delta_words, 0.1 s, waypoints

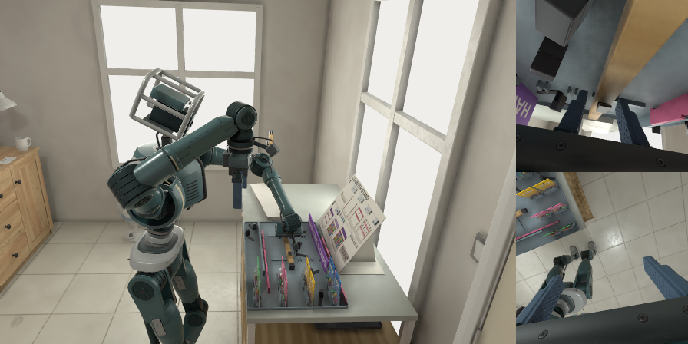R -31 424 868, 1 100 0, -8 0 -100, 110. L 155 901 1419, -5 74 67, -100 0 -6, 40. Base. Camera 933, 1 38 92, 100 -3 0

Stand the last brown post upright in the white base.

R right 0 tipaway 0 L left 1 down 9 away 9 tipaway 0 B500500500
